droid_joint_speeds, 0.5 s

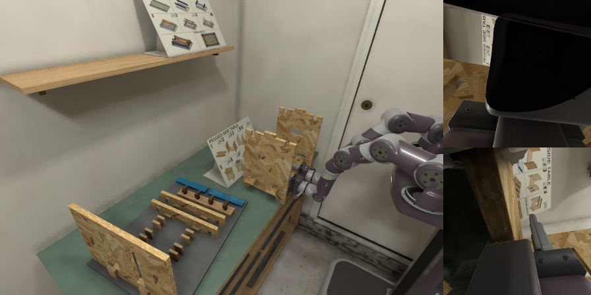R joints -22 81 51 31 21 -76 -96, 616 -48 881, 100 3 1, -1 0 100, 45. L joints -21 87 33 52 20 -83 -93, 612 57 877, 100 -2 0, 0 0 -100, 23. Torso joints 818. Base. Camera 266 1043 1678, 52 -68 -52, -80 -60 0

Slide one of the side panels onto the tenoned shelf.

[-0.14, -0.25, 0.34, 0.22, 0.12, -0.30, 0.09, 0.37, -0.01, 0.00, 0.00, 0.00, 0.01, 0.00, 0.00, 1.00, 0.000, 0.000, 0.000, 0.000]
